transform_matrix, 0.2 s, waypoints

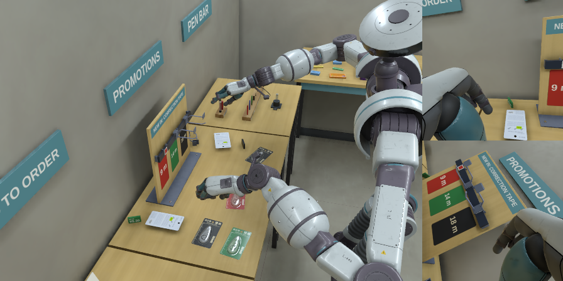R 736 -319 242, 70 0 -72, 49 73 47, 46, tips 21 13 153, 22 103 155, 8 54 93. L 586 331 226, 38 -33 -86, -88 -43 -22, 41, tips 21 -16 153, 21 -100 154, 9 -54 93. Base. Camera 247 1332 1183, 26 -79 -56, -96 -29 -4
right matrix: -0.522 0.490 0.698 0.736 0.683 0.731 -0.003 -0.319 -0.511 0.475 -0.716 0.242; gripper: 0.046; thumb: 0.021 0.013 0.153; index: 0.022 0.103 0.155; middle: 0.008 0.054 0.093
left matrix: 0.295 -0.875 0.383 0.586 -0.840 -0.428 -0.332 0.331 0.455 -0.224 -0.862 0.226; gripper: 0.041; thumb: 0.021 -0.016 0.153; index: 0.021 -0.100 0.154; middle: 0.009 -0.054 0.093
base: 0.000 0.000 0.000

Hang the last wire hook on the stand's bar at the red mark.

right matrix: -0.509 0.648 0.566 0.771 0.778 0.628 -0.019 -0.313 -0.368 0.430 -0.824 0.217; thumb: 0.021 0.012 0.153; middle: 0.009 0.054 0.093
left matrix: 0.151 -0.870 0.470 0.581 -0.940 -0.273 -0.203 0.355 0.305 -0.411 -0.859 0.194; gripper: 0.040; index: 0.021 -0.099 0.154
